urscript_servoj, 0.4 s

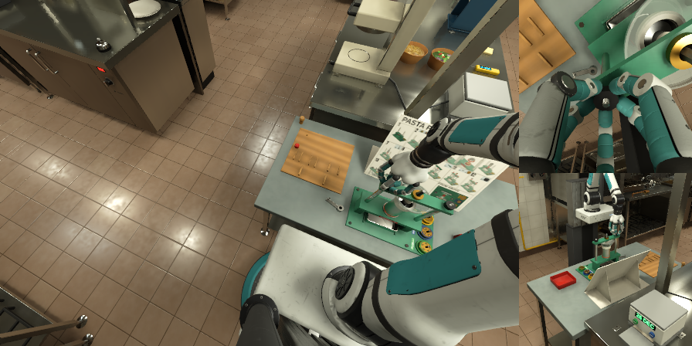R joints 10 8 127 0 45 168, 454 -66 261, 0 0 -100, -100 -4 0, 25, tips 0 -20 146, 20 -6 146, 12 17 146, -12 16 146, -19 -6 146. Torso joints 722. Base. Camera 1 213 890, 43 19 -88, 41 -91 0
servoj([0.1690, 0.1381, 2.2241, 0.0026, 0.7793, 2.9267])
rq_move(215)
set_thumb([0.000, -0.020, 0.146])
set_index([0.020, -0.006, 0.146])
set_middle([0.012, 0.017, 0.146])
set_ring([-0.012, 0.016, 0.146])
set_little([-0.019, -0.006, 0.146])
set_torso([0.722])
set_base([0.000, 0.000, 0.0000])

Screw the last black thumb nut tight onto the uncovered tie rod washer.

servoj([0.1685, 0.1380, 2.2234, 0.0022, 0.7811, 2.9250])
rq_move(199)
set_thumb([0.000, -0.025, 0.147])
set_index([0.025, -0.008, 0.146])
set_middle([0.015, 0.021, 0.146])
set_ring([-0.015, 0.021, 0.146])
set_little([-0.024, -0.008, 0.147])
